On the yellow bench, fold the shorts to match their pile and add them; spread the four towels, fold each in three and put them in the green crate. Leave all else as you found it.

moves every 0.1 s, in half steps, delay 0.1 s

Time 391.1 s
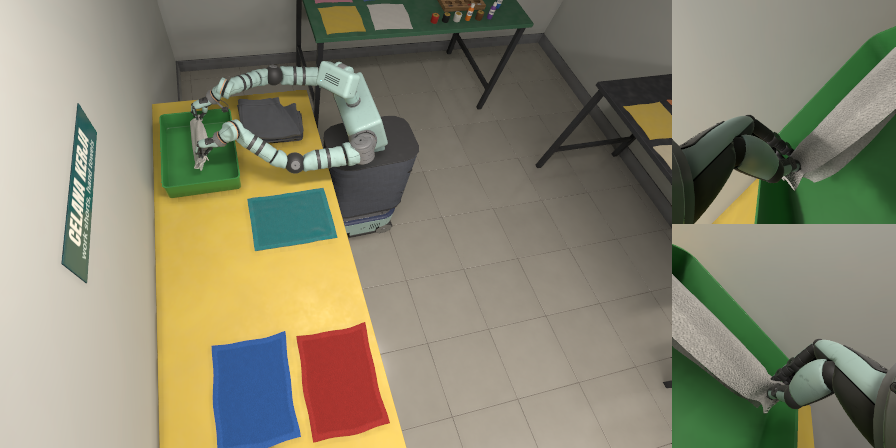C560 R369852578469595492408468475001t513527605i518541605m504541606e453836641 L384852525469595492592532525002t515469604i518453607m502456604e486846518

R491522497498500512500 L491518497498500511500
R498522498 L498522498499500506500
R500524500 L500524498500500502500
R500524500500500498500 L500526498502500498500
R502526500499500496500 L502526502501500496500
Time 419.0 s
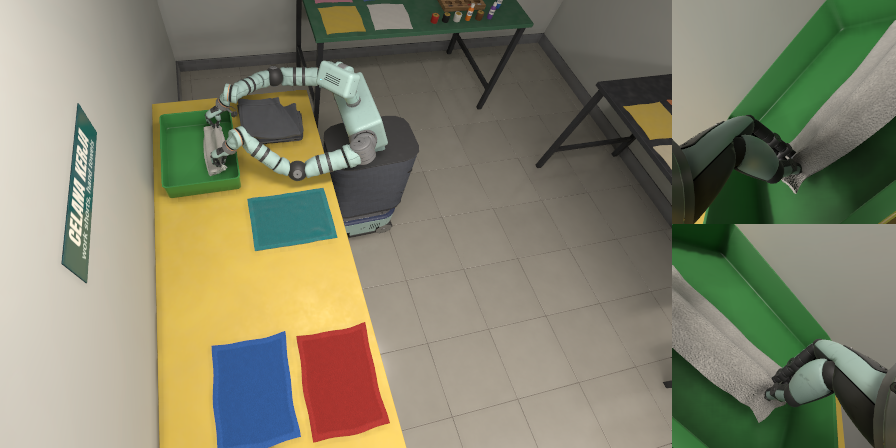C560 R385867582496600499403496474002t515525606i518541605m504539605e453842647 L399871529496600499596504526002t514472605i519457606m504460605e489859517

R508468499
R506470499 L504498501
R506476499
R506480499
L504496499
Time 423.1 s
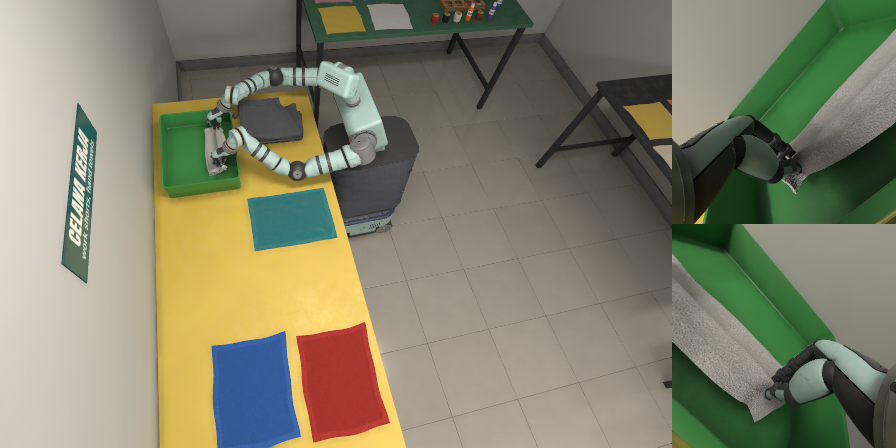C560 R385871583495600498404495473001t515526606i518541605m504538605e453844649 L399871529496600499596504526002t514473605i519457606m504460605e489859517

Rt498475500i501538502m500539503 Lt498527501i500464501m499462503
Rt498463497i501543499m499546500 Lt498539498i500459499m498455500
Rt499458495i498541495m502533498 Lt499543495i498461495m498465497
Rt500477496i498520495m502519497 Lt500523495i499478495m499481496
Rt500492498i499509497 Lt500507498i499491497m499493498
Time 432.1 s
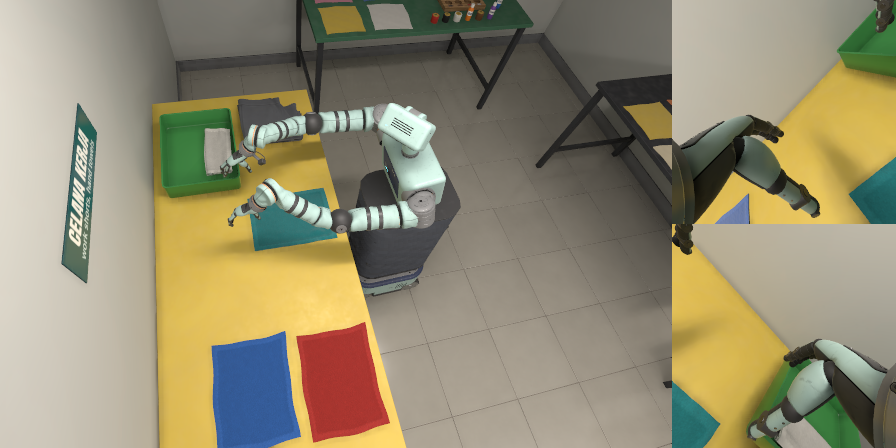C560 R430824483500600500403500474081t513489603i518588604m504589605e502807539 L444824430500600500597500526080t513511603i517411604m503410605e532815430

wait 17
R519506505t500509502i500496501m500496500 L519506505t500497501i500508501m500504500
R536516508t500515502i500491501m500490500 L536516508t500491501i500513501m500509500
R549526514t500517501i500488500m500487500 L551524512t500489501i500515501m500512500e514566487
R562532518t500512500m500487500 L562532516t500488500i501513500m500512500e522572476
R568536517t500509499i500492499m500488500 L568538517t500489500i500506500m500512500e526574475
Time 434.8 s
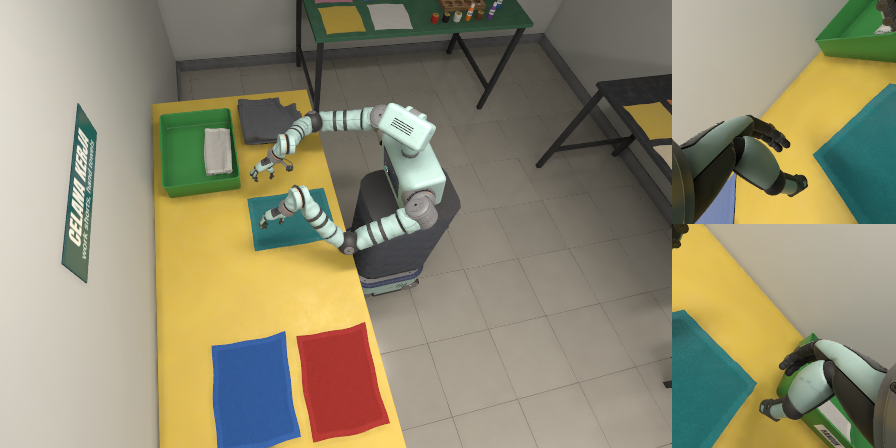C560 R456841490499600500403499475045t513512604i517570605m504570605e503826560 L470841437499600500597501525036t513484604i518439604m503431605e543845422

R563544516t500496500m500498500 L563542516t500507501i500493501m500500501e539556502
R563544516 L564544518502502500500e541550491
R563544516 L562544518e543542479
R563544516502502500500 L562544516m500499500e544542486
R563544516 L561546514e546544498
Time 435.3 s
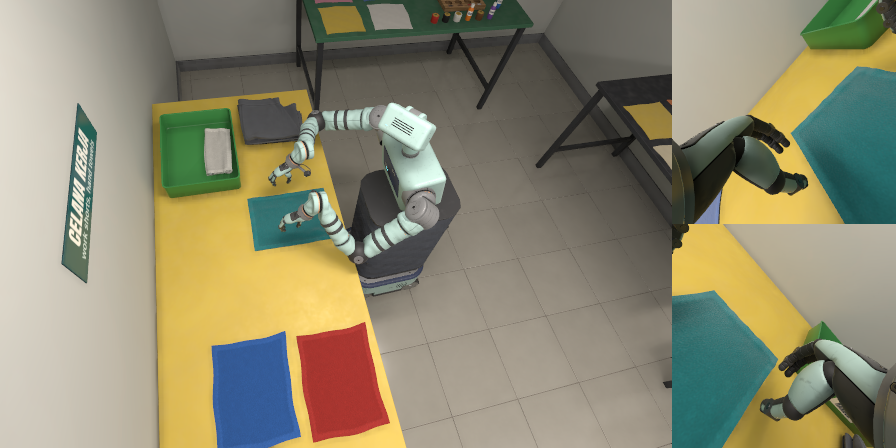C560 R473854495499600500403499476044t513512604i517568605m504568605e507835570 L487854441499600500597501524043t513488605i518433605m503432606e555860420

R560546516 L562548516e549544500
R555550515 L557550515e550538496
R551554512 L551554512500500498500e553532487
R542560509 L540560511
R532564507 L530564507
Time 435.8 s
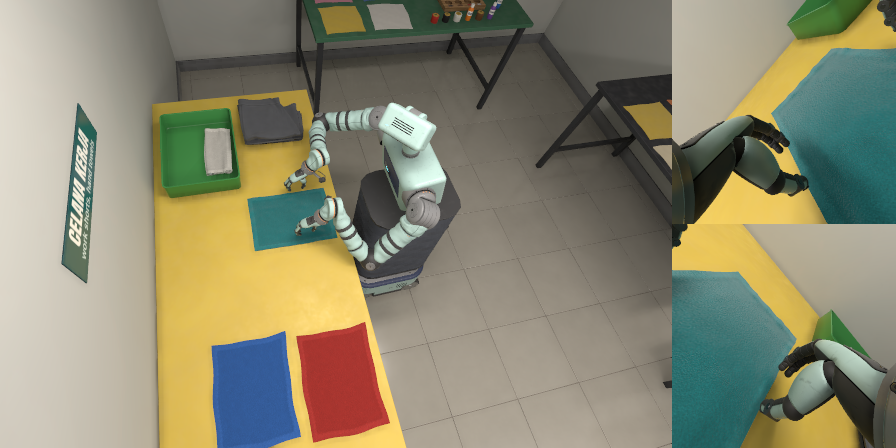C560 R488869499499600500403499476044t513511604i517568605m504568605e513844577 L502869446499600500597501524044t513489605i518433605m503432605e570872418

R515554504 L515556504
R504540501 L504540501
R502520500 L502518500
L502504500
hold
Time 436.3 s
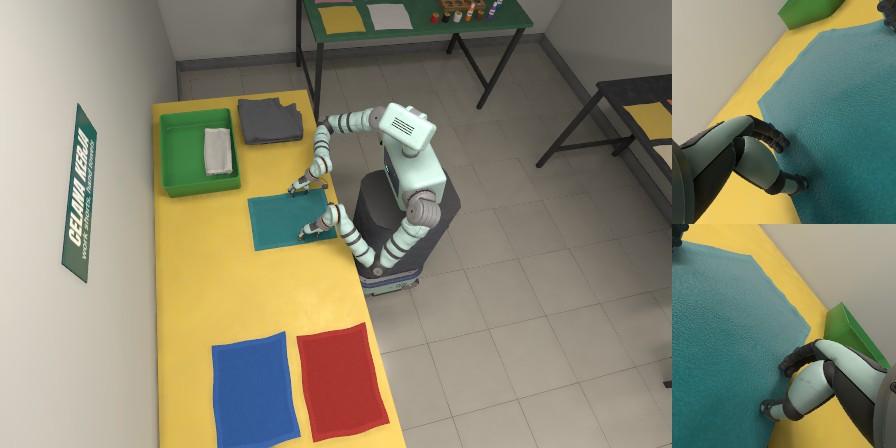C560 R491880500500600500403500476044t513511604i517568605m504568605e519851579 L505880446500600500597500524044t513489605i518433605m503432605e578875413

hold
hold
hold
R500498500 L500496500
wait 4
R502498500 L502500500
L502502500
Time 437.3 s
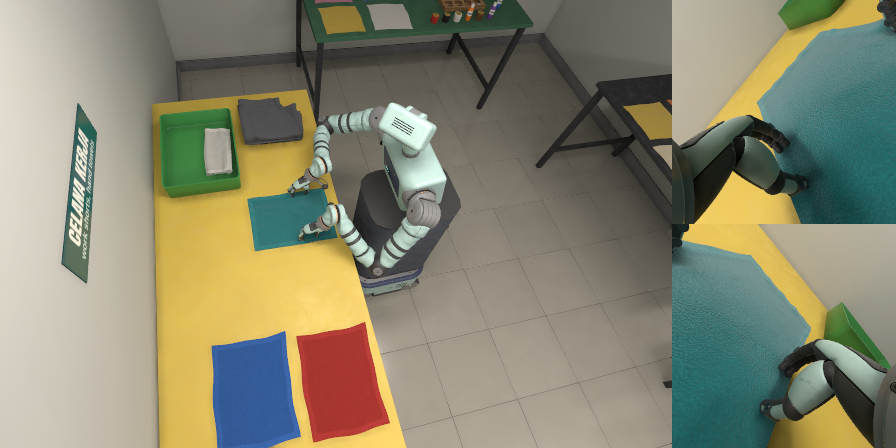C560 R491880500500600500403500476044t513511604i517568605m504567605e519851579 L504880446500600500597500524044t513489605i518433605m503432605e578875413

R502500500 L502502502
L502502502t500500499
hold
hold
R502500500 L500502500
R502502500
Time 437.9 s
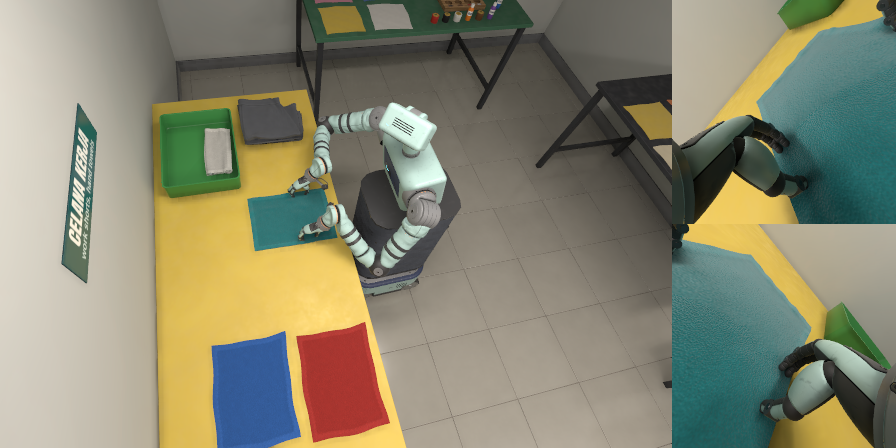C560 R491881500499600500403500476044t513511604i517568605m504567605e519851579 L504881446500600500597500524044t513489604i518433605m503432605e579875413

hold
Rt499500501m499501501 Lt500499500
R500500500i501499501
Li500499500m501500500
Lt500499501
Rm500501500
Rt500504500i500494500m500495500 Lt500494500i500505500m500504500
Lt500495500
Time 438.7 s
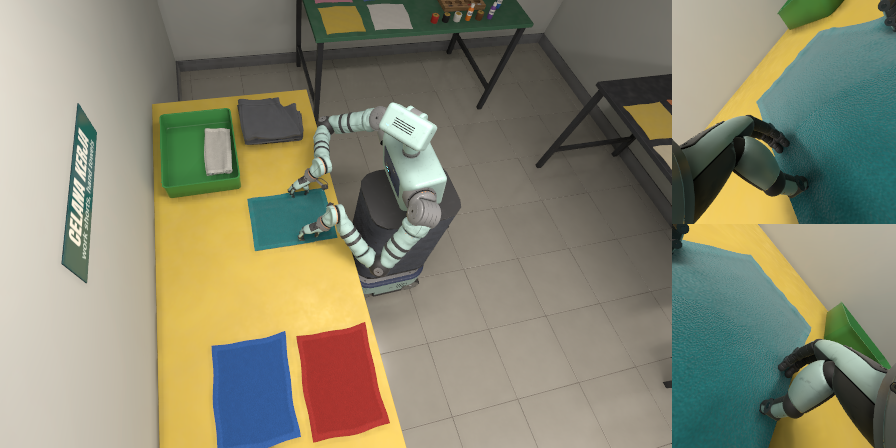C560 R491881500499600500403499476043t513511605i518567606m503567605e519851579 L504881446500600500597500524044t513489605i518433605m504433605e579875413

Ri500493499m500495500 Lt500495500i500505500m499504501
Rt500505499i500492499m500495500 Lt500495500i500505500m500504501
Rt500506500m500495500 Li500505500m500504500
Ri500495500m500495500 Lt500495500i500505500m500505500
Rt500505500i500496500m500495500 Lt500495500i500506500m500505500
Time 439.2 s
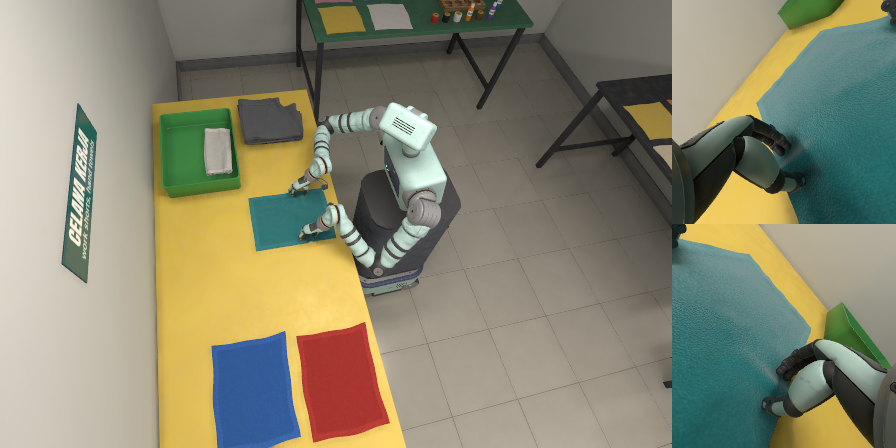C560 R491881500499600500403499476031t513516605i518558605m503560605e519851579 L504881446500600500597500524033t513484605i518439605m504438605e578875413

Rt500506499i500496500m500495500 Lt500495500i500506500m500505500
Rt500507499i500495500m500495500 Lt500495500i500506500m500505500
Ri500495500m500495500 Lt500494500i500506500m500505500
Rt500505500i500495500m500495500 Lt500494500i500506500
Ri500495500m500495500 Lt500494500i500506500m500504501
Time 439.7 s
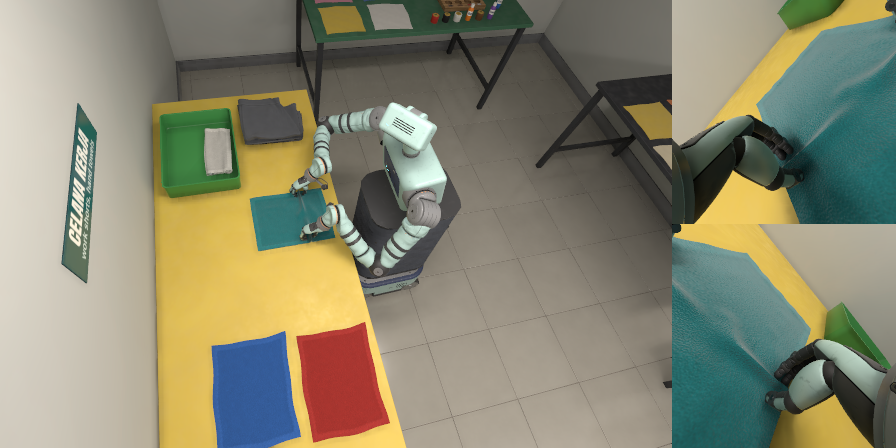C560 R491881500499600500403499476017t513523604i518552605m503553605e519851579 L504881446500600500597500524021t513479605i518447606m504446605e578875413

Rt500504500i500495500m500495500 Lt500494499i500507499m500504500
Rt500505500i500495500m500495500 Lt500493499i500507499m500505500
Rt500505500i500494500m500495500 Li500507500m500505500
Rt500506500i500494500m500495500
Rt500507500i500493499m500494500 Lt500499500i500507499m500505500
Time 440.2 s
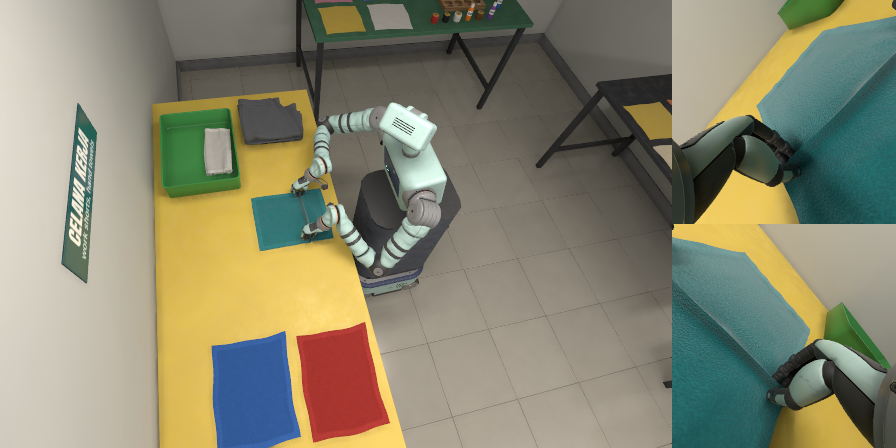C560 R491881500499600500403499476008t512526605i518547606m503546606e519851579 L504881446500600500597500524008t512474605i518453606m504452605e578875413

Rt500508500i500493498m500494500 Li500508498m500505500
Rt500504499i500495499m500497499 Lm500506500
Rt502522492i498485494m501492496 Lm500506499
Rt505538480i496475486m501486492 Lt501488497i499507497m500503498
Rt508547469i495469479m502482489 Lt503471489i497517492m501508495
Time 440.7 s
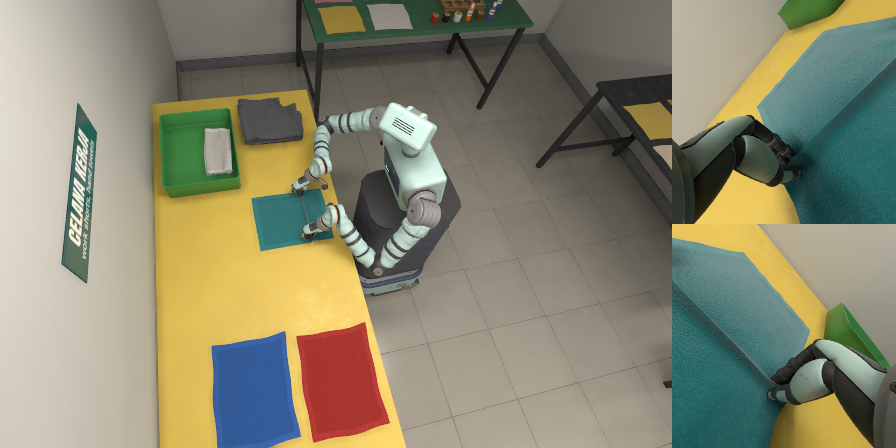C560 R491881500499600500403499476002t512528606i518542605m503543606e519851579 L504881446500600500597500524005t512476605i518459605m503457606e578875413

Lt506458477i496526484m501513491
Lt507456473i495529481m501514491
Lm500513492
Li495529480
Lt507457472m501513492
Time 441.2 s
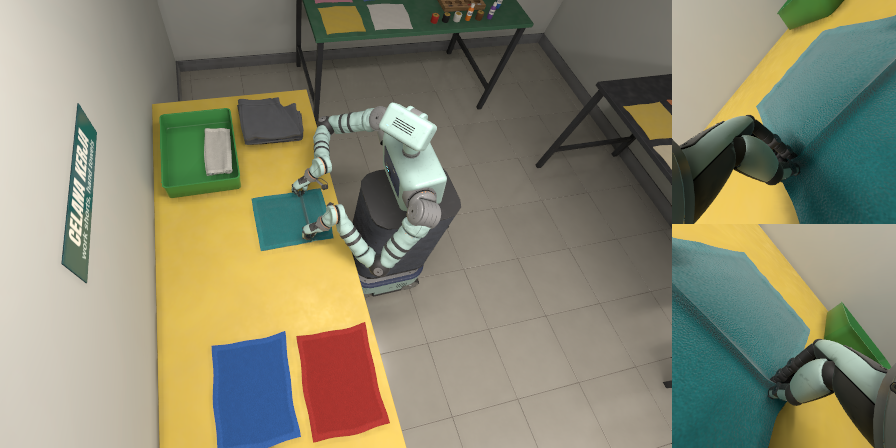C560 R491881500499600500403500476000t512530605i518541605m503542606e519851579 L504881446500600500597500524000t512472605i518460605m504460604e578875413

hold
hold
Lm501514492
hold
hold
hold
hold
Lt507456472
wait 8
L502500502e487476462
Le474450427
Le468434420
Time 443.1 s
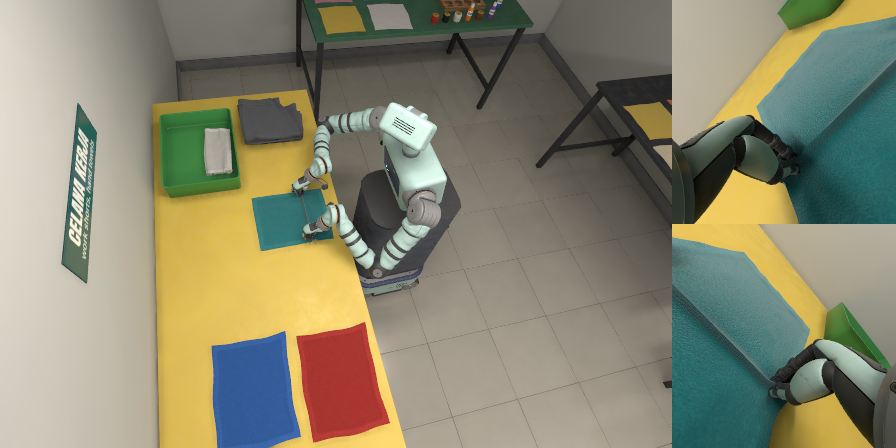C560 R491881500499600500403500476000t512530605i518541605m503542606e519851579 L504881447500600500597500524000t512471604i518459605m504461604e577873410

Le468426428
L502500502e467420437
L502500500e474438456
Le488472480
hold
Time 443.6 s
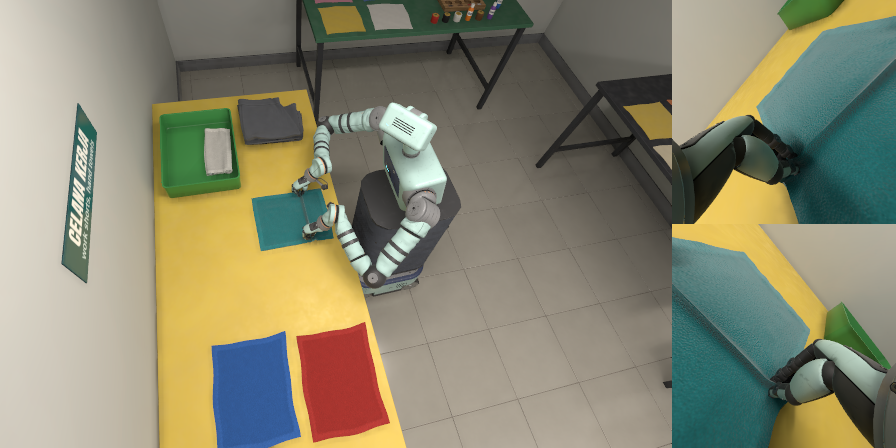C560 R491881500499600500403500476000t512530605i518541605m503542606e519851579 L504881446499600500597501525000t512471604i518459605m504461604e569854392

hold
hold
hold
R500494500 L500492500
R498484500500498500500 L498482498
R496472499 L493470497
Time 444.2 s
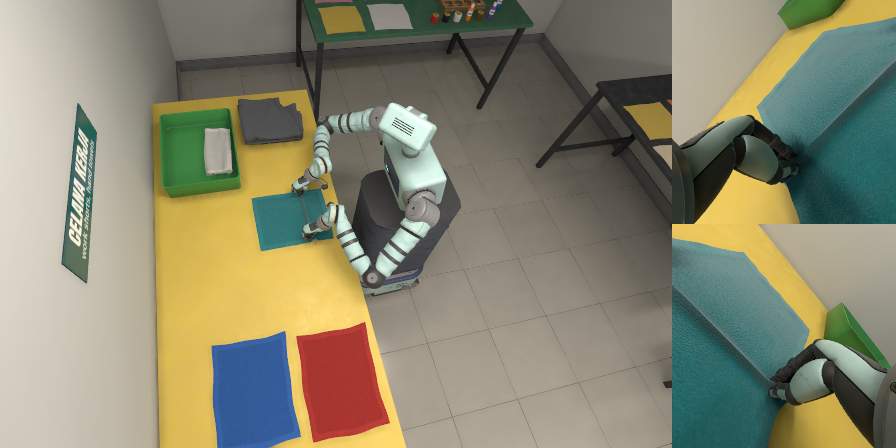C560 R491880500500600500403500476000t512530605i518541605m503542606e518851579 L504880446500600500597500525000t512471604i518459605m504460605e568853392

R491462497498498498500 L491460497500500498500
R485460496 L485460496
R479462495 L479462495500500500500
R475464496 L477464494
R475466494 L475468494
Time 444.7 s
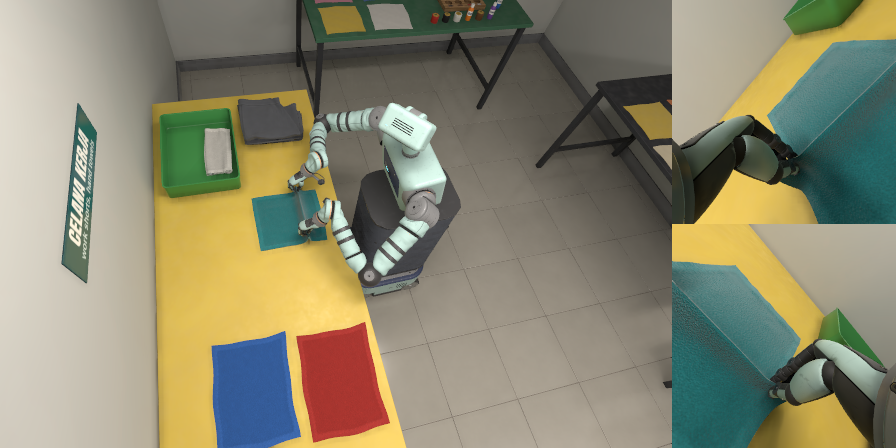C560 R486871499501600499403500475000t512529605i518542605m503543607e515846577 L499871445501600500597499525000t512471604i518459605m504460605e564848392

R472468492 L473468494
R472470492500500502500 L472470492
R470472493 L472472492
R470472493 L470472493
R470474493 L468474493
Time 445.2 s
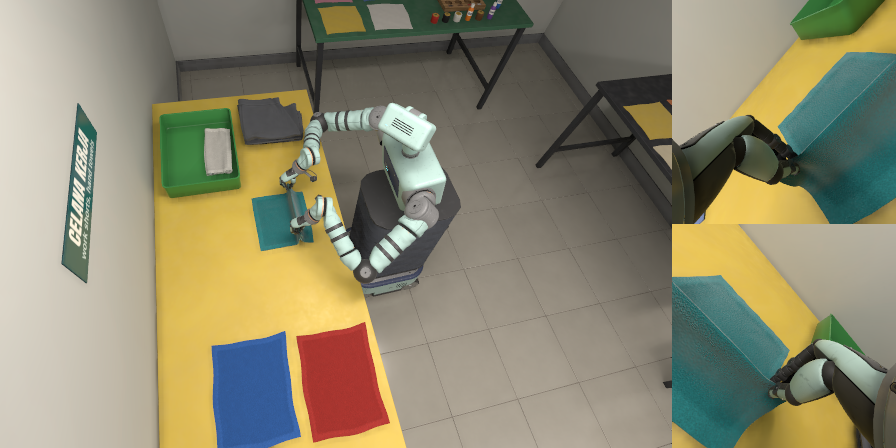C560 R477863496500600500403500475000t512530605i518542605m503543607e511841574 L491863443501600500597499525000t512471604i518459605m504460605e558843393

R468476491 L468476493
R466478492 L466480492
R464482490 L466482490
R464488490 L464488490
R462492490 L462492490
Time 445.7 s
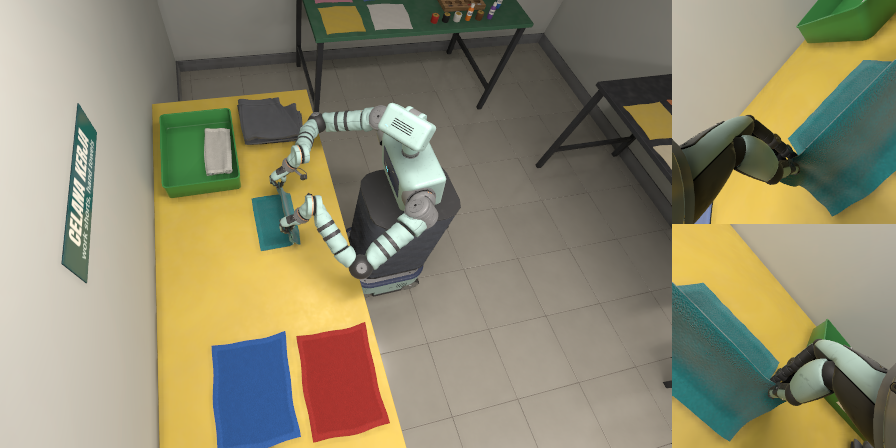C560 R467858494500600500403500475000t512529605i518542605m503543607e508837569 L481858440501600500597499525000t512471604i518459605m504460605e554838395

R462496492 L462494492
R462496492 L464496492
R462496490 L464498492
R464500490 L464500492
R466508492 L466508490
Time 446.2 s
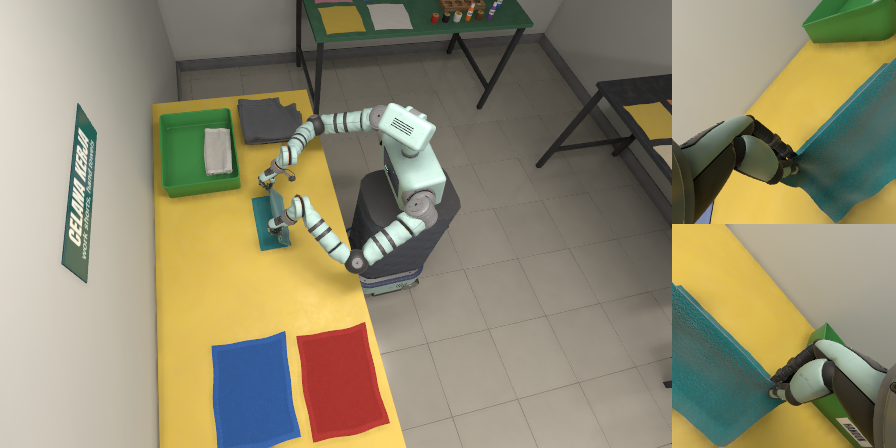C560 R456858491500600500403500475000t512529605i518542605m503543607e506835564 L470858438501600500597499525000t512471604i518459605m504460605e549836399

R468516491 L468516491
R470520493 L470520493
R473524494 L473524494
R477526494 L477528496
R479528493 L479530493
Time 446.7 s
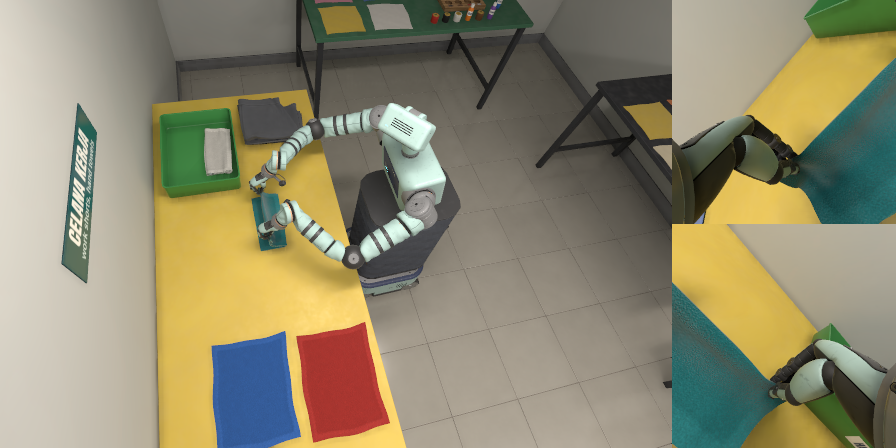C560 R447864488500600500403500475000t512529605i518542605m503543607e506836559 L460864435501600500597499525000t512471604i518459605m504460605e546836404

R481532495 L483532495
R483534497 L485534496
R487534496 L488534498
R491534497 L489534498
R494528499 L493528497
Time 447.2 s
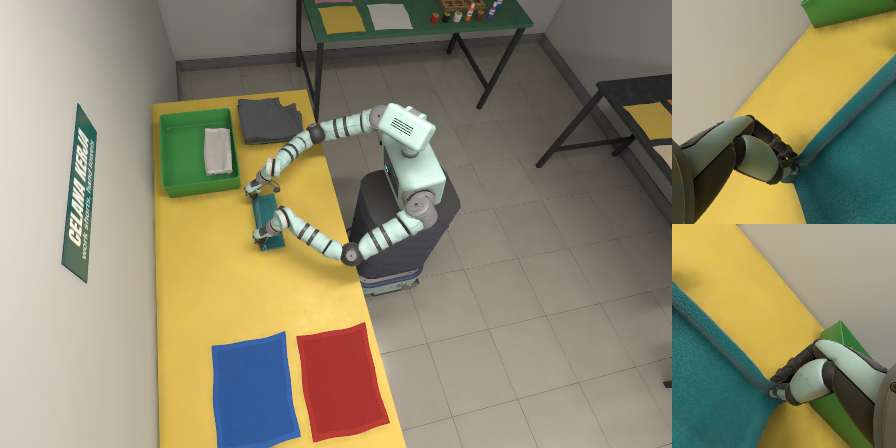C560 R441874487500600500403500475000t512529605i518542605m503543607e507838554 L455875434501600500597499525000t512471604i518459605m504460605e545838408

R498520498 L498518500
R502508500 L502508500
R502500502
hold
hold
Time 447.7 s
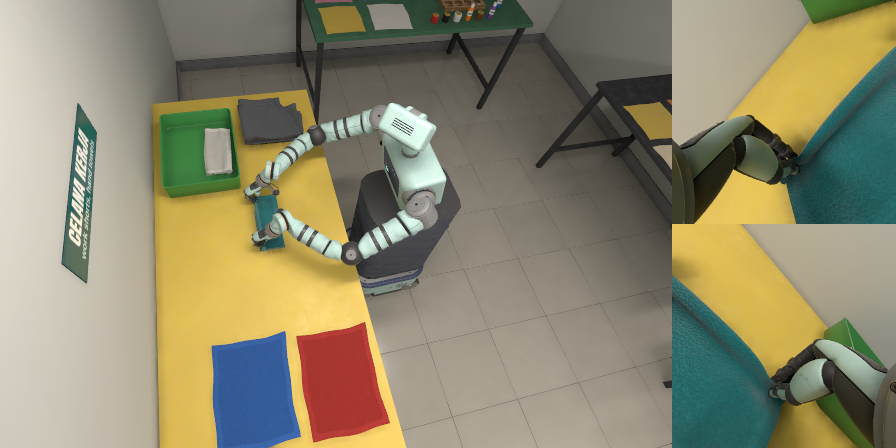C560 R440878487500600500403500475000t512530605i518542605m503543607e507840553 L454878433500600500597500525000t512471604i518459605m504460605e545840409

R498498500t507545472i495470480 L500500500t507458474
R496496499t505533483i497481489m501492493 L496498501t505468484i497518490m500504496
R491494497t502505497i500505499m500511499 L492496499t501495497i499494499m500486500
R489492498t501483500i500524501m501524500 L489496496t500516500i500475501m500474501
R488492498t501478500i499525500m501521499 L489496496t501521500i499474499m501475501
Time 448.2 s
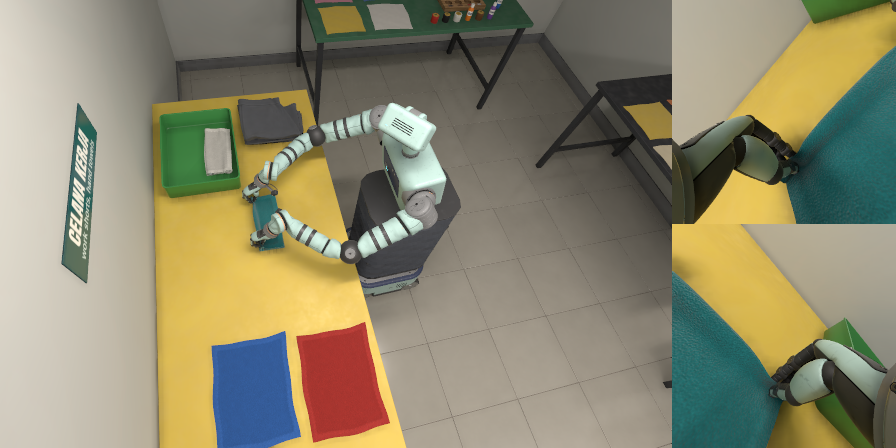C560 R438878486500600500403500475004t512531604i518545605m503549606e507839552 L453878433501600500597499525002t512469604i518455606m503454604e544839410

R489492498500500500500t501476500i499523499m501516499 L491492497t501523500i499477498m501481500
R491492497t500489499i499509498m500506498 L491490497t500510500i500491499m500493500
R489492496t500498499i500502499 L489490498498498502500i500498500
R489492496i500499500m500499500 L489492498t500499500
R489492498 L489494496500500500500
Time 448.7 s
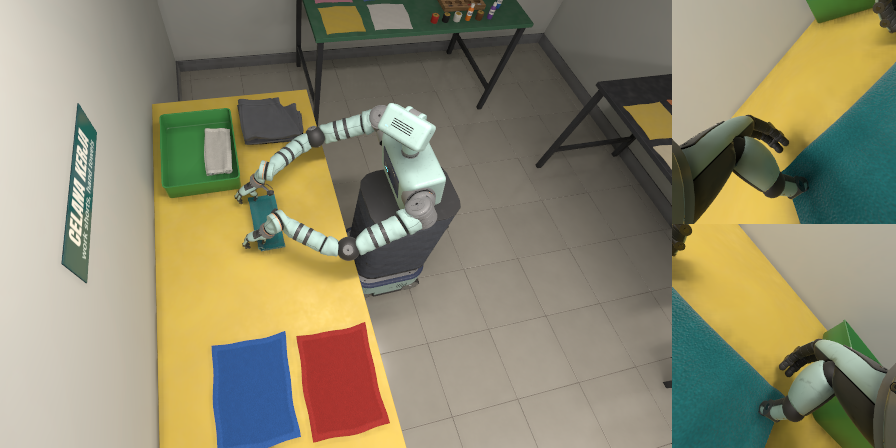C560 R435877485500600500403500475046t513510604i518568605m503568605e506837548 L449877432500600500597500526046t513490604i518431605m503432605e542837413

R489494498 L489494496t500499500
R489494498 L489494498
R491494497 L492494499
R496494499 L496494499
R500496500
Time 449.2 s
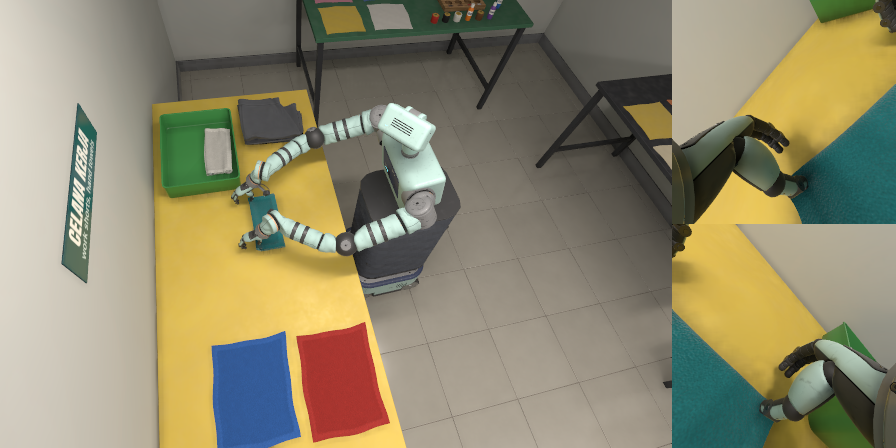C560 R431876484500600500403500475044t513511604i518568605m503567605e506834545 L445876431500600500597500525044t513489604i518432605m503432605e540834416

hold
hold
hold
R502496502
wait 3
R504484501t500504500i500498500m500499500 L506484501t500496500i500502500m500501500
R508472501t500514499i500491500m500496500 L508472501t501486498i500509499m500505499
R517462503t500505500i500497500m500499500 L516462501t500495500i500503500m500502500
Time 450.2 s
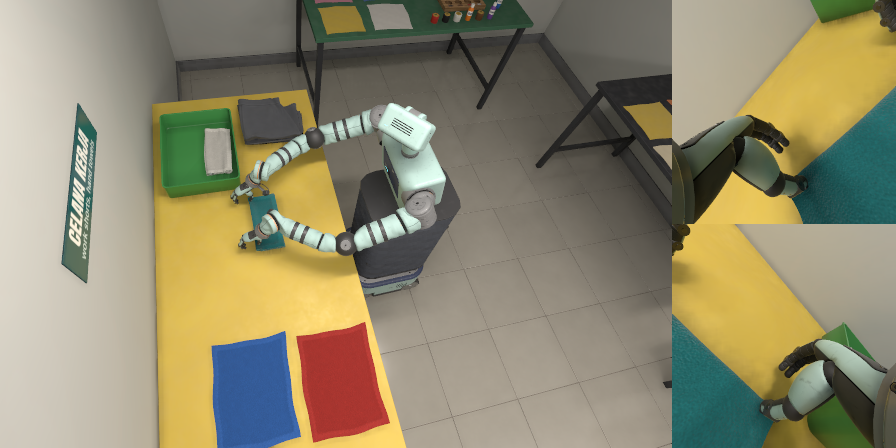C560 R431875484500600500403500475044t513511604i517568605m503567605e505834544 L445875431500600500597500525044t513489604i518432605m503432605e540833416

R528460508t500498500i500500501 L527458506t500502500i500500501
R542470511i500503500m500501500 L540470509i500497501
R553484513 L551482512t500505501
R555490515e504514538 L555490513500500500500e523516468
R555492515 L555494515
